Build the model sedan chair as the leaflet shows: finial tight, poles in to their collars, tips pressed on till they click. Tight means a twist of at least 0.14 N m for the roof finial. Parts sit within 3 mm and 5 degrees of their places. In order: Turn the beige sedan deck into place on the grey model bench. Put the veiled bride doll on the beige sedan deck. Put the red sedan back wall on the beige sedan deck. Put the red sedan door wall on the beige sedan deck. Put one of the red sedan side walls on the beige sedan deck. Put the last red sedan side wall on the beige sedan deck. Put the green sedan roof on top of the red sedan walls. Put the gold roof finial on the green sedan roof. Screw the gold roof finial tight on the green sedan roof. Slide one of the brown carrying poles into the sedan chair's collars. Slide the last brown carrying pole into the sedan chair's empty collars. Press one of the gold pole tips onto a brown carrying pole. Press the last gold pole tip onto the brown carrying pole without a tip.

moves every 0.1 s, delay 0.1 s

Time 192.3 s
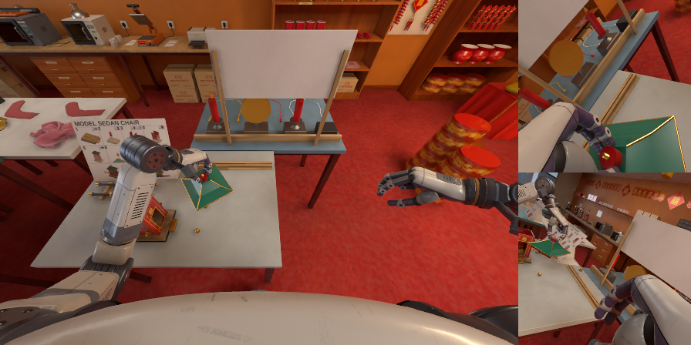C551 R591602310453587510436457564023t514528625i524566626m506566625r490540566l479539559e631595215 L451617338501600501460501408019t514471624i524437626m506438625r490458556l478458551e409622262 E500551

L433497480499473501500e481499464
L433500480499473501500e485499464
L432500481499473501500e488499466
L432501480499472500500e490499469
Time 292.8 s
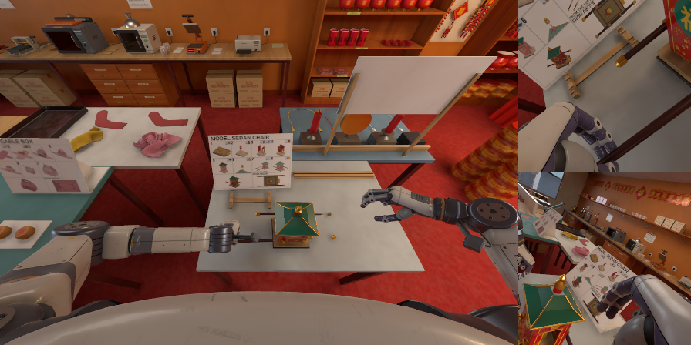C551 R591624310453588510435458563044t514518624i524576625m506576625r490540566l478539559e628598212 L480682305500598479500479402007t515466624i523443625m506443625r490457556l478458551e399606278 E500551

hold
hold
L501499500
hold
hold
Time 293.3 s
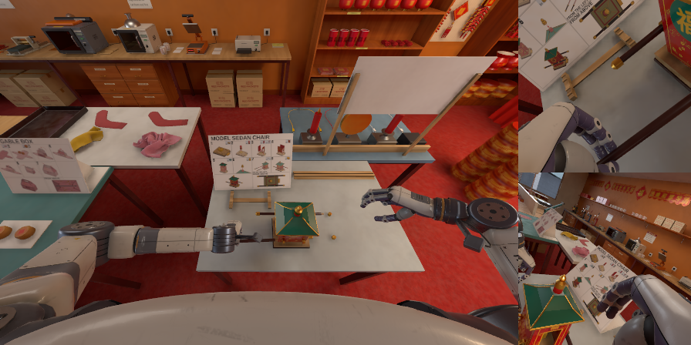C551 R591624310453588510435458563044t514518624i524576625m506576625r490540566l478539559e628598212 L481683305500598479501479402007t515466624i523443625m506443625r490457556l478458551e401607278 E500551

hold
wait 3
L502500500
L504500500500501500500
L506500500500502499500
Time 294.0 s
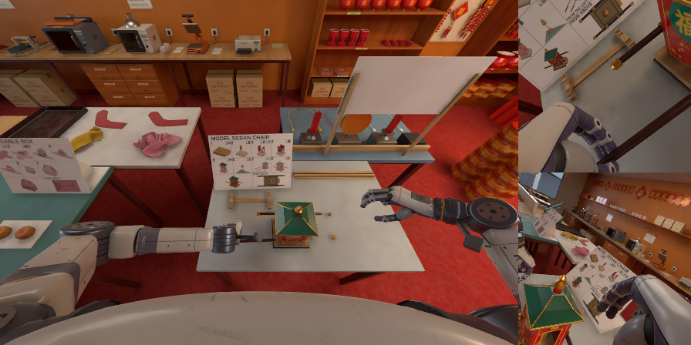C551 R591624310453588510435458563044t514518624i524576625m506576625r490540566l478539559e628598212 L482683305500598479500479402007t515466624i523443625m506443625r490457556l478458551e402607278 E500551

L506500500
L506500500500502500500
L506500500t500490497i500504498m500505498
L506500500500501500500
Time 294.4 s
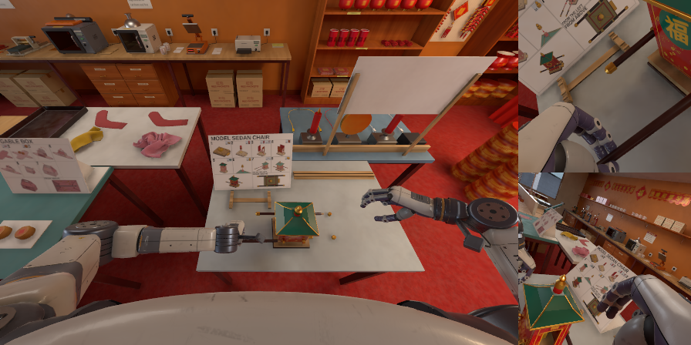C551 R591624310453588510435458563044t514518624i524576625m506576625r490540566l478539559e628598212 L484683305500598479498479402007t515466624i523443625m506443625r490457556l478458551e403608279 E500551

L506500500
L506500500
L506500500
L500500500
